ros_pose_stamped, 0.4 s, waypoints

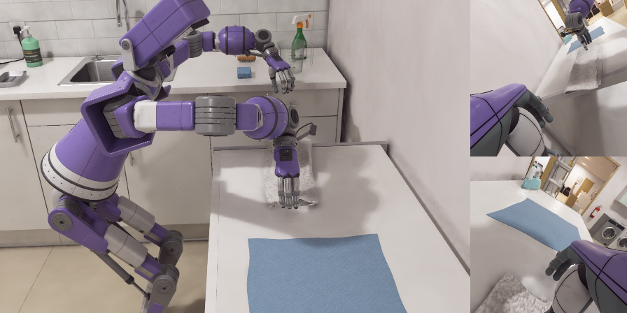R 529 -294 27, 6 -12 -99, -11 -99 12, 64, tips 15 5 124, 21 84 125, 4 84 125, -13 85 121. L 559 361 113, 12 -23 -97, -46 85 -26, 45, tips 15 -17 125, 21 -77 126, 4 -77 125, -12 -77 121. Camera 376 -1399 712, 0 89 -45, 100 -2 -3
right_pose: {position: {x: 0.5287, y: -0.2943, z: 0.0269}, orientation: {x: 0.996, y: -0.053, z: 0.033, w: 0.061}}
right_gripper: {position: 0.0640}
right_thumb: {thumb_x: 0.0151, thumb_y: 0.0054, thumb_z: 0.1242}
right_index: {index_x: 0.0211, index_y: 0.0843, index_z: 0.1254}
right_middle: {middle_x: 0.0038, middle_y: 0.0845, middle_z: 0.1253}
right_ring: {ring_x: -0.0127, ring_y: 0.0847, ring_z: 0.1214}
left_pose: {position: {x: 0.5595, y: 0.3605, z: 0.1133}, orientation: {x: -0.242, y: 0.962, z: -0.126, w: 0.032}}
left_gripper: {position: 0.0454}
left_thumb: {thumb_x: 0.0152, thumb_y: -0.0167, thumb_z: 0.1245}
left_index: {index_x: 0.0208, index_y: -0.0770, index_z: 0.1256}
left_middle: {middle_x: 0.0038, middle_y: -0.0772, middle_z: 0.1254}
left_ring: {ring_x: -0.0123, ring_y: -0.0775, ring_z: 0.1215}

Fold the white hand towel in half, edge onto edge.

right_pose: {position: {x: 0.5279, y: -0.3020, z: 0.0264}, orientation: {x: 0.997, y: -0.053, z: 0.034, w: 0.044}}
right_gripper: {position: 0.0629}
right_thumb: {thumb_x: 0.0150, thumb_y: 0.0061, thumb_z: 0.1241}
right_index: {index_x: 0.0212, index_y: 0.0843, index_z: 0.1254}
right_middle: {middle_x: 0.0036, middle_y: 0.0842, middle_z: 0.1254}
right_ring: {ring_x: -0.0126, ring_y: 0.0851, ring_z: 0.1213}
left_pose: {position: {x: 0.5596, y: 0.3605, z: 0.1132}, orientation: {x: -0.242, y: 0.962, z: -0.126, w: 0.032}}
left_gripper: {position: 0.0457}
left_thumb: {thumb_x: 0.0152, thumb_y: -0.0163, thumb_z: 0.1245}
left_index: {index_x: 0.0208, index_y: -0.0763, index_z: 0.1256}
left_middle: {middle_x: 0.0038, middle_y: -0.0771, middle_z: 0.1254}
left_ring: {ring_x: -0.0123, ring_y: -0.0773, ring_z: 0.1214}
